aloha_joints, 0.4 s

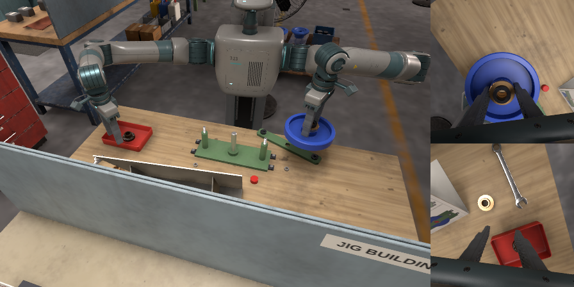R joints 107 64 -92 97 -81 102 -110, 571 -460 115, -1 0 -100, -60 -80 0, 59. L joints 115 49 -87 114 114 -103 -52, 502 254 194, 0 0 -100, 87 -50 0, 56. Torso joints 573. Base. Camera 1251 55 813, -70 -13 -70, -17 99 -1
[2.000, 0.860, -1.517, 1.986, 1.985, -1.798, -0.911, 0.43, 1.871, 1.125, -1.614, 1.685, -1.409, 1.783, -1.924, 0.46, 0.573, 0.000, 0.000, 0.000]

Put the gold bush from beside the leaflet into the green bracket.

[2.004, 0.859, -1.515, 1.985, 1.990, -1.801, -0.909, 0.35, 1.831, 0.951, -1.642, 1.414, -1.446, 1.730, -2.032, 0.46, 0.573, 0.000, 0.000, 0.000]
